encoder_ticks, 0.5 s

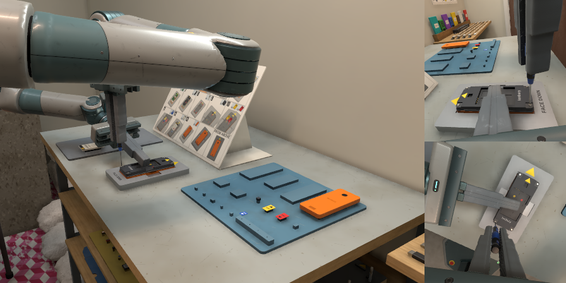R joints 79 42 -77 130 -93 100 -85, 460 -177 110, 0 0 -100, -15 -99 0, 13. L joints 61 16 -85 88 125 -37 109, 505 -216 40, -27 -90 -33, -96 29 0, 0. Torso joints 707. Base. Camera -183 -811 402, 82 47 -33, 50 -87 0
2951,2531,1172,3528,995,3181,1084,13,2742,2231,1078,3049,3474,1626,3289,0,707,0,0,2048

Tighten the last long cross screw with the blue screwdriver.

2935,2528,1185,3525,988,3188,1896,0,2740,2230,1078,3047,3473,1626,3287,0,708,0,0,2048
